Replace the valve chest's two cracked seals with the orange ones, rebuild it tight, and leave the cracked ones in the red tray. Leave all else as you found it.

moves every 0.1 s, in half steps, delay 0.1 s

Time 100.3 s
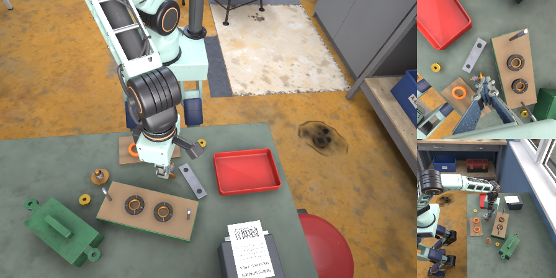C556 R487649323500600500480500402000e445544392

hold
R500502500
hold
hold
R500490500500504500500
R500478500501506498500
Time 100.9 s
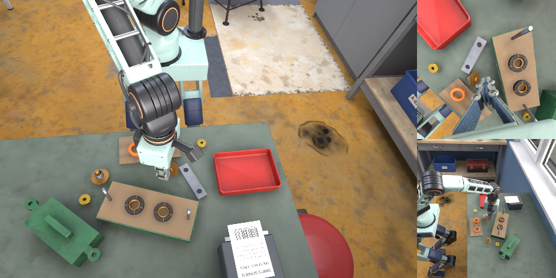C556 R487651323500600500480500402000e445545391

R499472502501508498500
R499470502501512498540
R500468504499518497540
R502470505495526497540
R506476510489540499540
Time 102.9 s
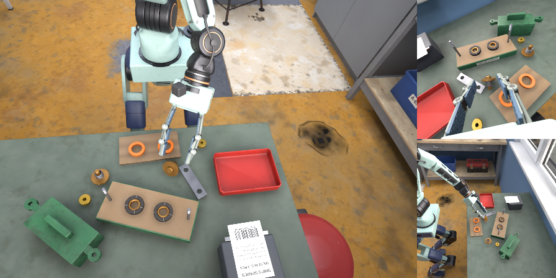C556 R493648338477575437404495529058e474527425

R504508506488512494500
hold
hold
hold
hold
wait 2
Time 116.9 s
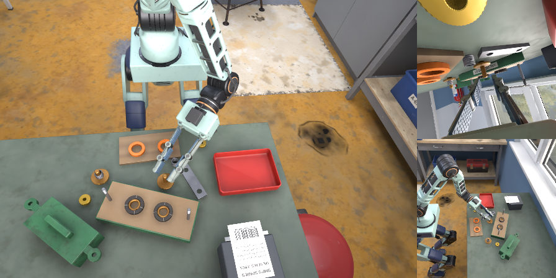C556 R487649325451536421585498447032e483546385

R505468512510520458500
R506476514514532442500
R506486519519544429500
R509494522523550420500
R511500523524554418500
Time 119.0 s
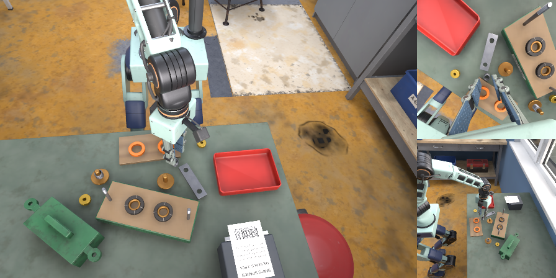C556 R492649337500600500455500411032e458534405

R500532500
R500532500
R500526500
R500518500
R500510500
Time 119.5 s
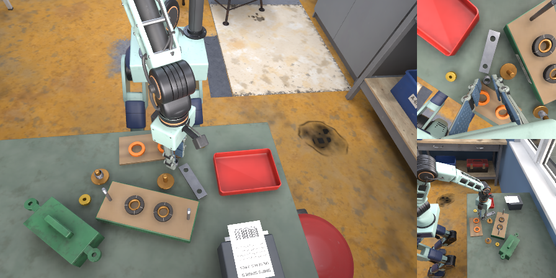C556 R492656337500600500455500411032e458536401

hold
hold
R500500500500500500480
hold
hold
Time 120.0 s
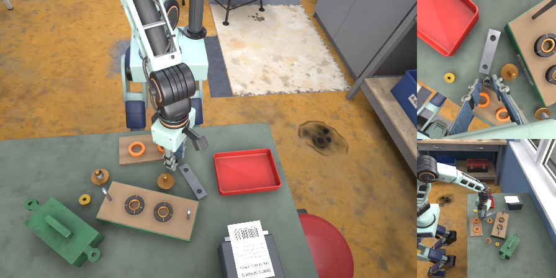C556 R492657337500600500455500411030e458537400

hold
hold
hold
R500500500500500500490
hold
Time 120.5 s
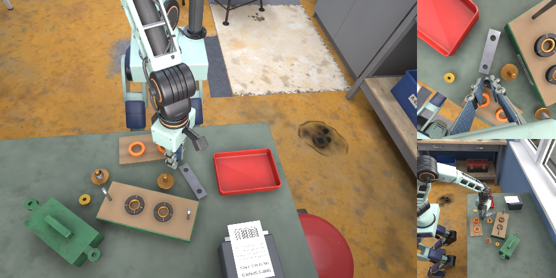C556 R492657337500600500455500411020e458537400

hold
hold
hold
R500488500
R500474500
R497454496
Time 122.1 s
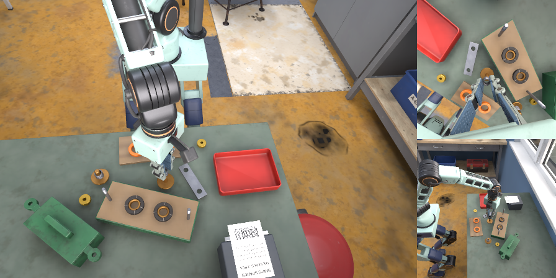C556 R487645323500600500455500411019e454540396

hold
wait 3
R501502498
R502506496
R502508496
R501510498
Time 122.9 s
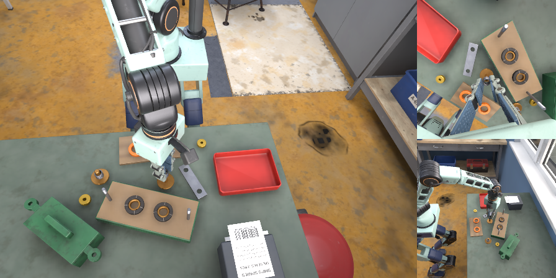C556 R487646322500600500455500411019e454540395

R500510500
R499510502
R500506500
hold
hold
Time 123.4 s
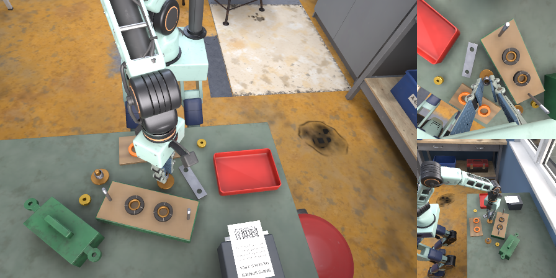C556 R487648322500600500455500411019e454541394

hold
R500508500
R500516500
R500522500
R499522502
R500520500
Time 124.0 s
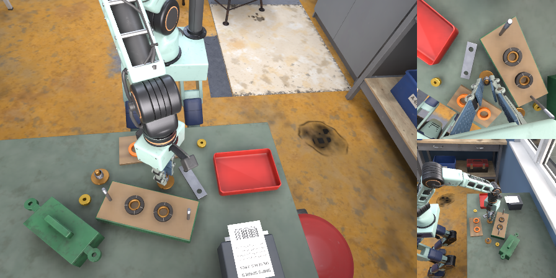C556 R487651322500600500455500411019e454541393

R500516500
hold
R500502500500500500512
hold
hold
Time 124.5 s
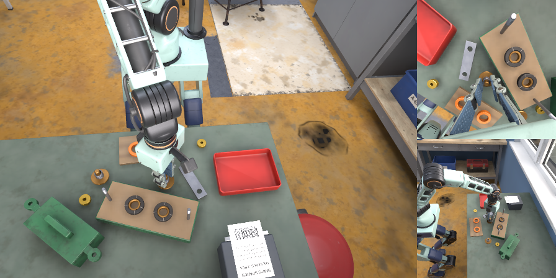C556 R487654322500600500455500411027e454542392

hold
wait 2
R500486500
R500470500500500500524
R499458493500498500500
R501458480500494500500
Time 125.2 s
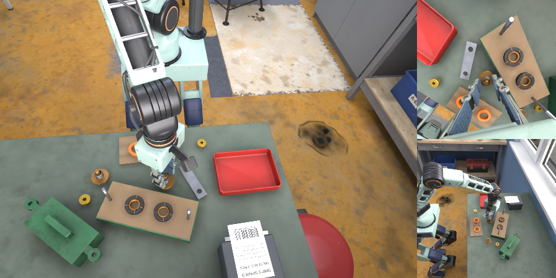C556 R487651322500600500455500411034e454541393

R503472450500484500500
R506488422500474500500
R504500417502472501500
R503502428500474500500
R502502447498482499500
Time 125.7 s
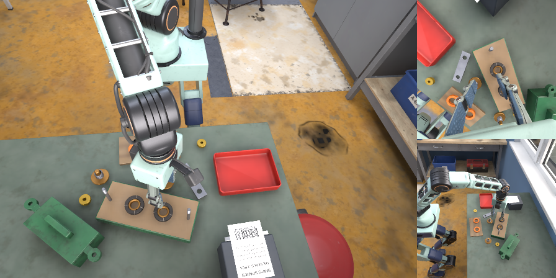C556 R488644308500600501471501404056e454548384

R500502469497490501500
R503500486
R501498494500498500500
hold
hold
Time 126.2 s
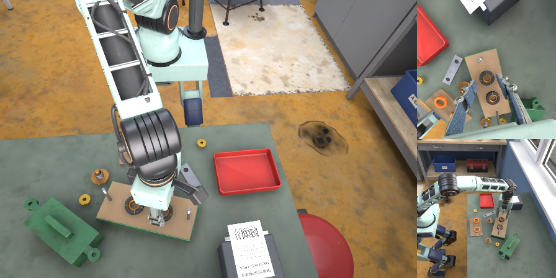C556 R489644299500600500480500402056e455554377

hold
R500510500e492502498
R499520502e491506495
R499528502
R502528501
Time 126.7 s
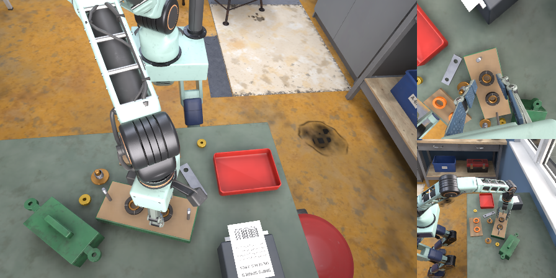C556 R489647300500600501480501402056e453555377

R503526499
R500520500
hold
hold
hold
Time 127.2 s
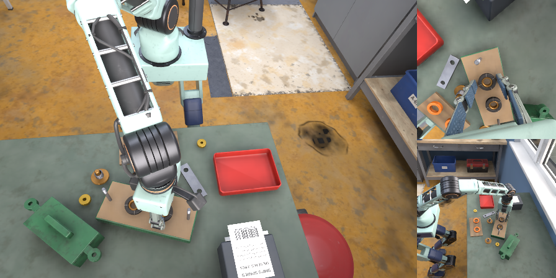C556 R489652300500600500481500402056e453556375

R498502499500500500490
hold
hold
R500502500500500500495
R500496500500500500490
R500460500
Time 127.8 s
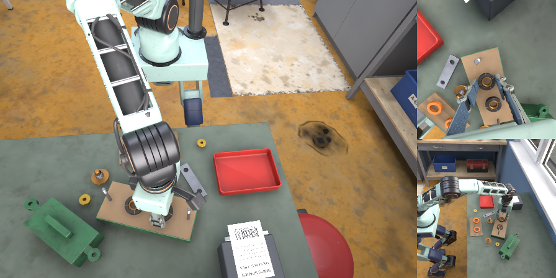C556 R489652300500600500481500402046e453556375

R500424500
R501436503
hold
hold
hold
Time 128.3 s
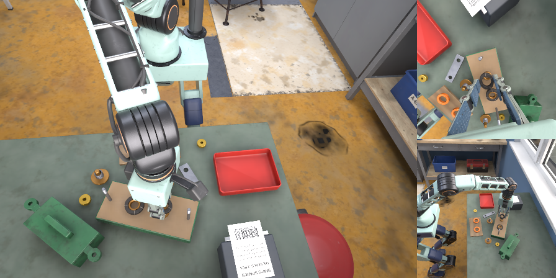C556 R489641300500600500481500402037e454553378

hold
R511490505
R525476513
R546460524
R560454533
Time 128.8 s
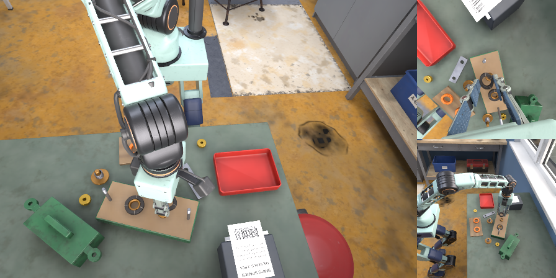C556 R492638302500600500481500402037e455552379

R567466536
R567490536
R578514540e522492505
R588526547e527496500
R595532551e534498499
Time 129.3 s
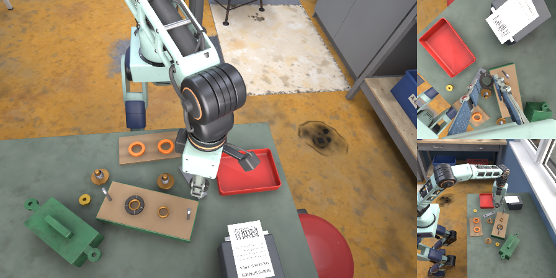C556 R512634312500600500481500402037e462547383

R595534551e539500498
R593534550e540502496
R593534550e541506494
R584530547e538508492
R572526539
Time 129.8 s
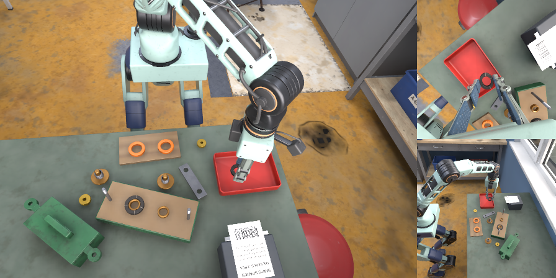C556 R537643326499600500480500402037e473547382

R549518527
R528512515
R512504506
R505502503
hold
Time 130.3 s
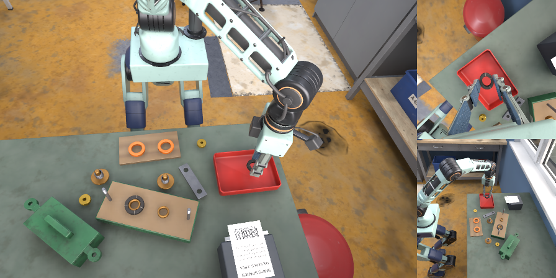C556 R546647331500600500480500402037e480549381

hold
hold
R497514501
R497528501
R498538499
R500540500
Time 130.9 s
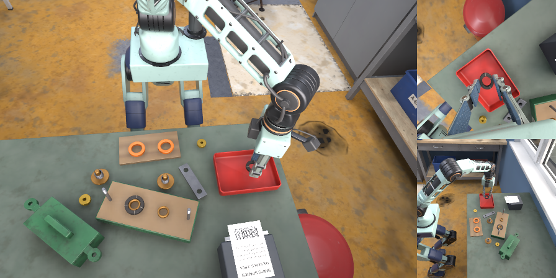C556 R546650331500600500480500402037e480550380

R499534502
R500524500
R500512500
R500506500500500500517
R500500500
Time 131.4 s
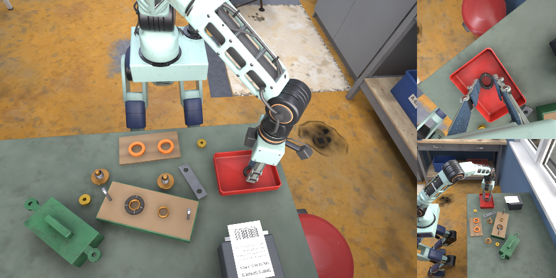C556 R546658332500600500480500402037e481552378

hold
hold
hold
hold
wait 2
R500484500
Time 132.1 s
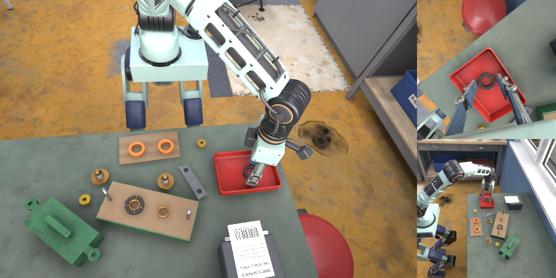C556 R546658332500600500480500402054e481552378

R498468499500500500504
R490458502
R475458505
R448472509
R422488512
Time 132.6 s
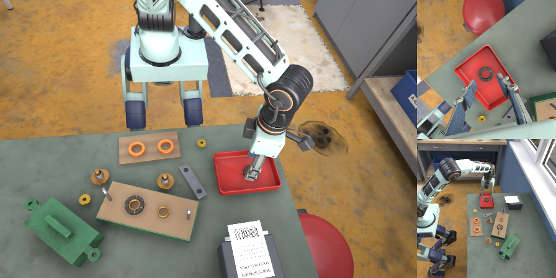C556 R542649332500600500480500402058e478548381

R405498514500500500500e443468541
R397500517e443470545
R392500519
R393500517
R395502516
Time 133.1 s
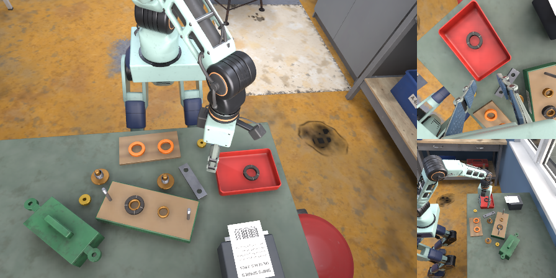C556 R515648337500600500480500402058e464539394

R393502517
R394500518
R394500518
R393502517501498503500
R394502518
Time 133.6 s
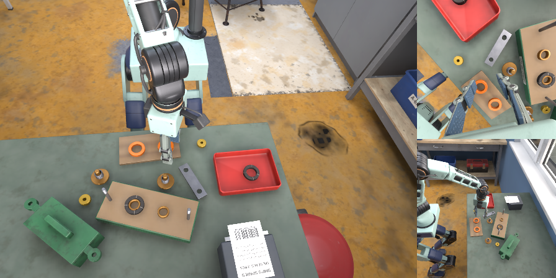C556 R487649341501600500480500402058e457533408

R404502516
R421500514
R448500509
R468500506e489500508
R484502501
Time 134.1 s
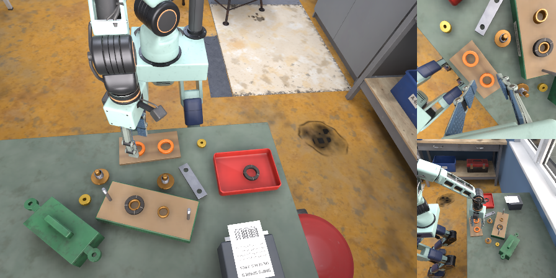C556 R466649345500600500481500402058e454531417

hold
R500500500
hold
hold
hold
R501508503
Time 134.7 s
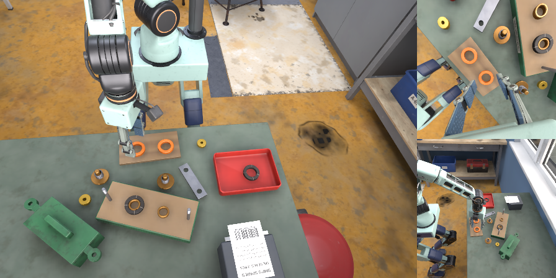C556 R465649345500600500481500402058e453531417

R501520503
R501528503
R499530502
R499524502
R500518500
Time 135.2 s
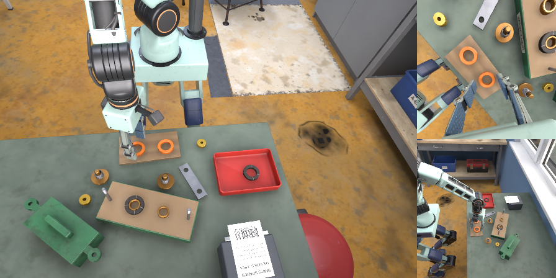C556 R465654346500600500481500402058e451532414

hold
hold
hold
R500500500500500500481
hold
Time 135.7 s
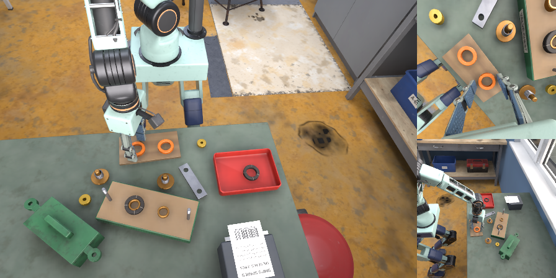C556 R465657346500600500481500402057e450533413

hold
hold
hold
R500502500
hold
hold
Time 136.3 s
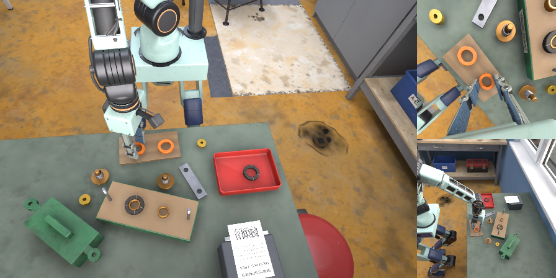C556 R465657346500600500481500402040e450533413

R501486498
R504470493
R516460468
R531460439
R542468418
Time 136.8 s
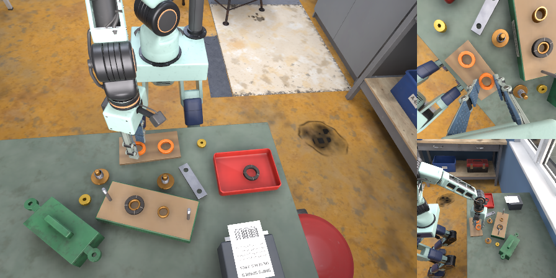C556 R467650341500600500481500402040e451532414

R546478409
R549482404498502499496
R549484404498502499500
R549484404e506550418
R548490406
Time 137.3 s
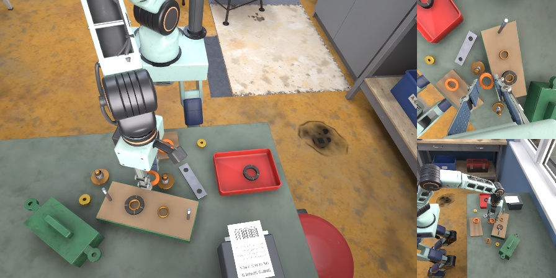C556 R480644316500600501480501402038e450542394

R540504422
R531518439
R516524465
R506522488
R500514500
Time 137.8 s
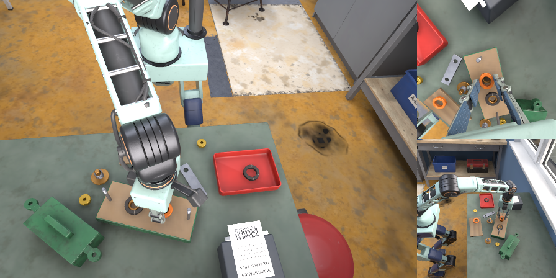C556 R489647299500600501481501402038e454554377

R500506500
hold
hold
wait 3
R499504502
R499506502500500500507
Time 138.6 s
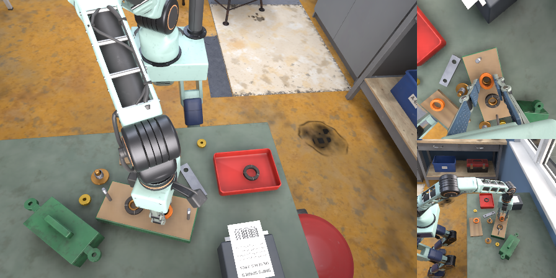C556 R489648299500600500481500402038e454555377

hold
hold
hold
R500502500
R500506500
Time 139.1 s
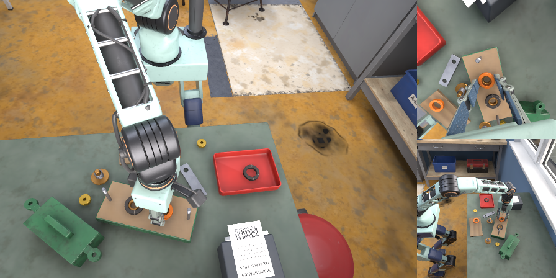C556 R489649300500600500481500402045e454555377

R500508500
R500510500
R500510500500500500512
hold
hold
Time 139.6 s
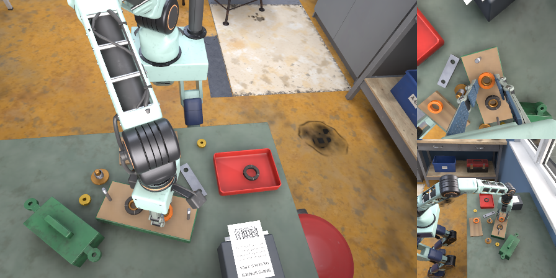C556 R489651300500600500481500402049e454555376

R500500500
hold
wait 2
R500486500
R496472500
R475468505
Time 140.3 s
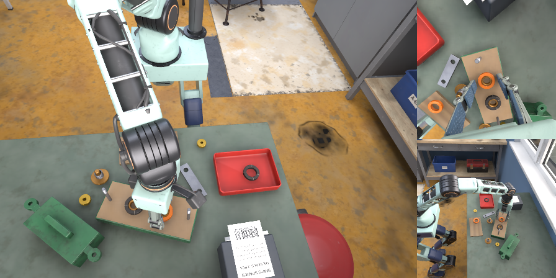C556 R488649300500600500481500402058e454555376

R453472509
R434482515
R429492515
R444498512
R468498506
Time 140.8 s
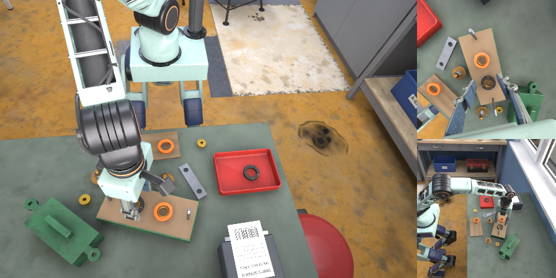C556 R474644303500600500480500402057e448551383

R485500503
hold
R498500499
hold
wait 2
R500510500
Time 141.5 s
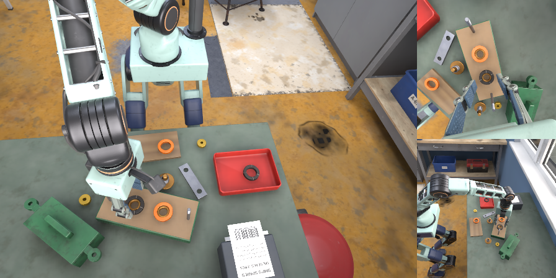C556 R471644303500600500481500402057e447550384

R500520500e492510494
R500530500
R500530500
R503526499
R503520499
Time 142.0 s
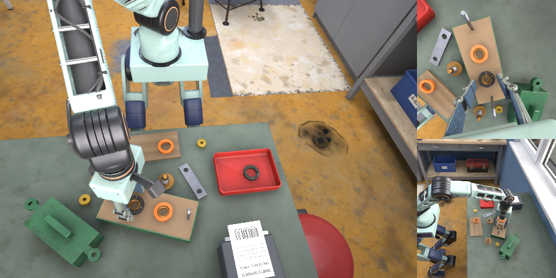C556 R471650303500600500481500402058e445552383

R500510500
hold
R498500499500500500487
hold
R500500500
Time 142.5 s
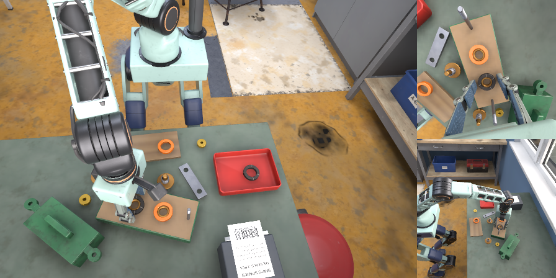C556 R471652303500600500481500402056e445553382

hold
R500494500500500500490
R500458500
R500424500
R499440502
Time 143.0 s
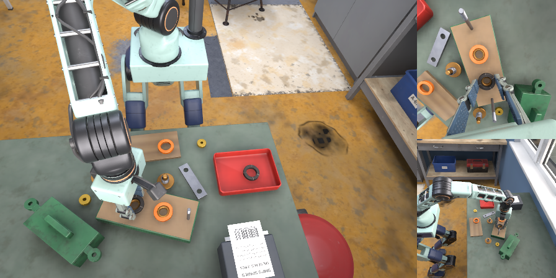C556 R471649303500600500481500402039e446552383

R500478500
hold
hold
hold
hold
